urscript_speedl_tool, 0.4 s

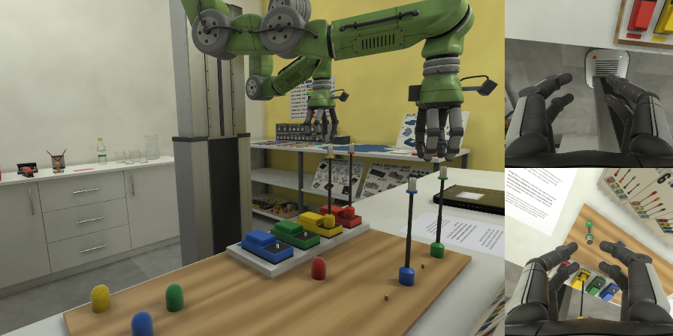R 365 78 586, 0 100 0, -28 0 -96, 31, tips 18 -23 147, 18 24 147, -18 24 147, -18 -24 147. L 226 64 968, 0 100 0, -72 0 -70, 49, tips 18 33 147, 18 -32 147, -18 -32 147, -18 32 147. Base. Camera 1057, -1 17 99, 100 3 0

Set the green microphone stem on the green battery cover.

speedl(in_tool([-0.001, 0.004, 0.056, 0.00, 0.00, 0.00]), a=5) # right
rq_move(213) # right
set_thumb([0.000, 0.013, 0.000]) # right
set_index([0.000, -0.012, -0.001]) # right
set_middle([0.000, -0.013, 0.000]) # right
set_ring([0.000, 0.013, 0.000]) # right
speedl(in_tool([0.000, 0.000, 0.000, 0.00, 0.00, 0.00]), a=5) # left
rq_move(155) # left
set_thumb([0.000, 0.000, 0.000]) # left
set_index([0.000, 0.000, 0.000]) # left
set_middle([0.000, 0.000, 0.000]) # left
set_ring([0.000, 0.000, 0.000]) # left
set_base([0.000, 0.000, 0.000])
